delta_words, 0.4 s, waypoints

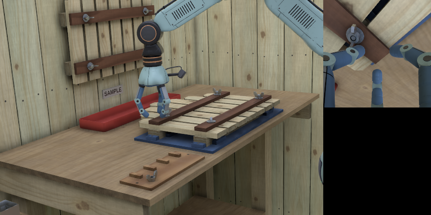R -39 376 1467, 1 100 0, -37 0 -93, 45, tips 0 -30 146, 26 15 146, -27 16 147. Base. Camera 467, -1 24 97, 100 6 0

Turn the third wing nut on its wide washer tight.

R right 24 down 1 away 28 tipaway 0 open 1t500500500i500500500m500500500 B500500500
